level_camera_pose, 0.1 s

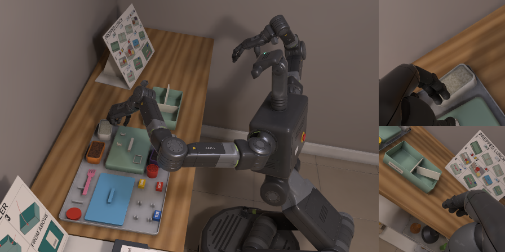R 397 1039 1812, 0 100 1, -99 0 11, 96, tips 15 -12 123, 21 106 124, 4 106 125, -13 107 122, -28 104 102. L -144 1227 1510, 3 99 15, 99 -2 -12, 26, tips 15 -26 125, 24 -67 126, 7 -67 125, -10 -40 66, -21 -39 60. Base. Camera 1321, 8 62 78, 99 -12 0
R599760703500600501401500511096t500500500i500500500m500500500r500500500l500500500 L464807628503599515599498488026t500500500i500500500m500500500r500500500l500500500 B500500500

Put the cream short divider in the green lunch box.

L472807639505598520599497487023t500498500i500502499m500501499r499500500l500499500
